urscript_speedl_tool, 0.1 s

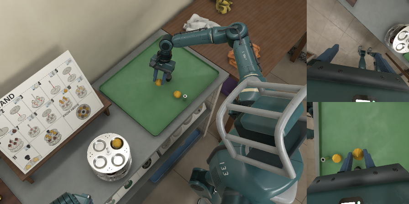R 20 1208 850, -16 94 -31, -91 -2 42, 32. L -225 988 164, 0 100 0, 28 0 96, 110. Base. Camera 1292, -1 86 52, 100 1 0

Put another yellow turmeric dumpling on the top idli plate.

speedl(in_tool([0.229, 0.079, 0.014, 0.03, 0.00, -0.08]), a=5) # right
rq_move(186) # right
speedl(in_tool([0.000, 0.000, 0.000, 0.00, 0.00, 0.00]), a=5) # left
rq_move(0) # left
set_base([0.000, 0.000, 0.00])
